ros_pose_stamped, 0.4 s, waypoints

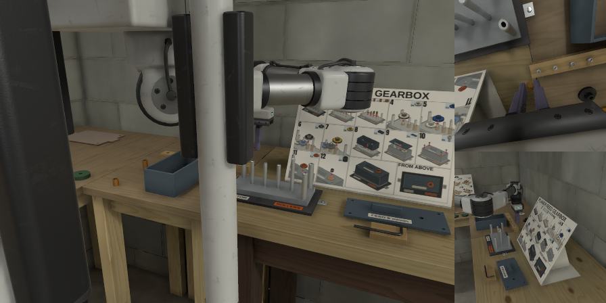R 709 22 84, 1 0 -100, -1 100 0, 16. Base. Camera -257 -343 399, 86 41 -31, 42 -91 -1
pose: {position: {x: 0.7093, y: 0.0220, z: 0.0844}, orientation: {x: -0.003, y: 1.000, z: 0.002, w: 0.005}}
gripper: {position: 0.0158}
base: {forward: 0.0000, left: 0.0000, turn_left: 0.000}

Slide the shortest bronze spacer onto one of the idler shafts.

pose: {position: {x: 0.5729, y: -0.0294, z: 0.1136}, orientation: {x: -0.003, y: 1.000, z: 0.004, w: -0.001}}
gripper: {position: 0.0000}
